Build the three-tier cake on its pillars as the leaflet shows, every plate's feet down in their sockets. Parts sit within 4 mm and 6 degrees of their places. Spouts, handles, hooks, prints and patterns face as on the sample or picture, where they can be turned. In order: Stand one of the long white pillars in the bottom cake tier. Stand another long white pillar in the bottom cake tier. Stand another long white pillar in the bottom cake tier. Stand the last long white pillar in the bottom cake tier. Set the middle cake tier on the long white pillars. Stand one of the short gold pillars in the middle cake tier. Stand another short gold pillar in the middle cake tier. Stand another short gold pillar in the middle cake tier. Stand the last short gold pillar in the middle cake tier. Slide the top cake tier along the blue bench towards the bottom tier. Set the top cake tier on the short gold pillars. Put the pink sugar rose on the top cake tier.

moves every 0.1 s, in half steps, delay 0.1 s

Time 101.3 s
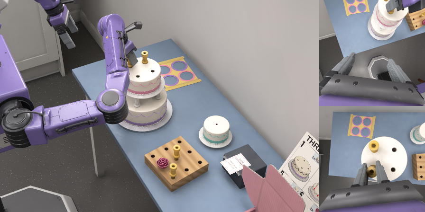C544 R480811633529592527567500426025e469779537 L424793644536593500501500400094e342759698

hold
hold
hold
hold
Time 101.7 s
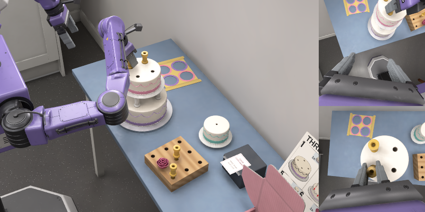C544 R480813633529592527567500426025e470780537 L424793644536593500501500400094e342759698

R502506501500500500521
R502504501
R502498501
R500488500
R498474499
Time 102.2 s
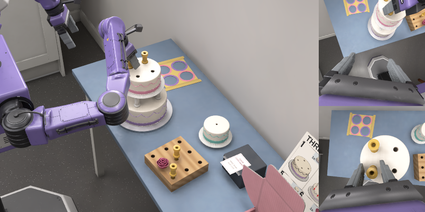C544 R480813633529592527567500426046e470781537 L424793644536593500501500400094e342759698

R498460499
R501436498
R506418492500502500500
R517432470500504500500
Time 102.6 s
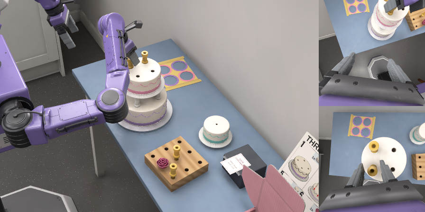C544 R480808633529592527567500426046e469778537 L424793644536593500501500400094e342759698

R529460445500506500500
R547502415500508500500
R561532396500510500500
R568552384501512498500e512542391
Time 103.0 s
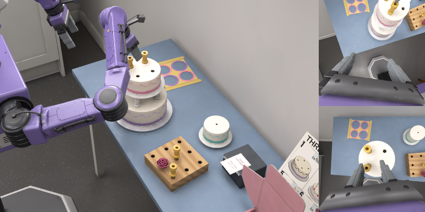C544 R484800627530592526565500424046e469774532 L424793644536593500501499400094e342759698

R569560379501512498500e506550386
R567560378501512498500
R569560379498512499500
R570562378498512499500
